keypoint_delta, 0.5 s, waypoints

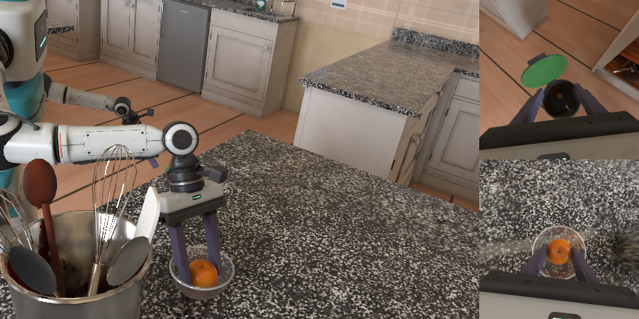R 11 576 664, 27 91 -31, -75 0 -66, 59. L -228 865 1651, 48 87 13, 27 0 -96, 82. Camera 1527, 6 44 89, 99 -14 0

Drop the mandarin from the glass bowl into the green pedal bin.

R500477502496501497503501503
